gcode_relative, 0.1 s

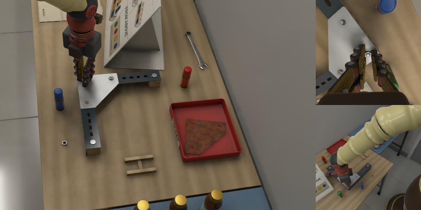R 358 517 65, 0 1 -100, -98 18 0, 11. Camera 634 -288 1079, -4 60 -80, 97 20 11

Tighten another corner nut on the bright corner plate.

G91 G1 X0.0 Y0.0 Z0.0 A-0.1 B0.2 C-1.4 S25.8
